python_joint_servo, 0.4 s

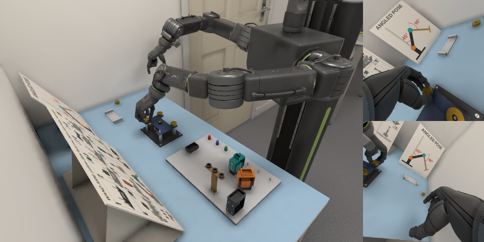R joints 117 83 -109 123 72 -67 43, 473 -340 151, 0 0 -100, 100 0 0, 42, tips 13 2 105, 12 76 106, 5 37 62, -8 34 56, -18 33 50. L joints 92 0 -103 76 57 -72 85, 575 -102 52, 0 0 -100, -100 0 0, 15, tips 14 -25 104, 22 -53 105, 6 -53 105, -8 -34 51, -17 -33 46. Torso joints 571. Base. Camera 634 655 557, -21 -79 -57, -96 29 -4
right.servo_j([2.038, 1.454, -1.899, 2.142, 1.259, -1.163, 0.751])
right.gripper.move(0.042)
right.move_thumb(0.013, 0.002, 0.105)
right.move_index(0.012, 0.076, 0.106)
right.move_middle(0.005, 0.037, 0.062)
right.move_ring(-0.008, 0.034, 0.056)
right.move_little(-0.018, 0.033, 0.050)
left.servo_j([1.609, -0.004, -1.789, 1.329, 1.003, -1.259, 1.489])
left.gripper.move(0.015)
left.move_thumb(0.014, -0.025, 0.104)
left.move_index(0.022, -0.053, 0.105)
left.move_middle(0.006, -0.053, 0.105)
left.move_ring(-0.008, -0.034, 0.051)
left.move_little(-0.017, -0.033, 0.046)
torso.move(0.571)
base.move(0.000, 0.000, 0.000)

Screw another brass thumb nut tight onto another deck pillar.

right.servo_j([2.044, 1.458, -1.894, 2.142, 1.267, -1.170, 0.745])
right.move_index(0.012, 0.077, 0.105)
right.move_ring(-0.008, 0.033, 0.056)
right.move_little(-0.017, 0.033, 0.050)
left.servo_j([1.620, 0.103, -1.788, 1.415, 1.060, -1.019, 1.144])
left.gripper.move(0.001)
left.move_thumb(0.015, -0.040, 0.099)
left.move_index(0.018, -0.044, 0.102)
left.move_middle(0.005, -0.047, 0.102)
left.move_ring(-0.008, -0.034, 0.048)
left.move_little(-0.017, -0.033, 0.044)
torso.move(0.568)
